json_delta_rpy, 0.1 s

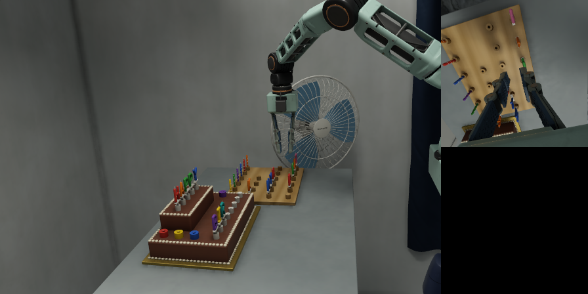R 514 -278 134, 0 0 -100, -100 -1 0, 24. Base. Camera 302 1108 539, 29 -92 -27, -96 -28 -8

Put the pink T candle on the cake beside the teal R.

{"arm": {"position": {"x": -4.8, "y": -23.2, "z": -3.1}}}
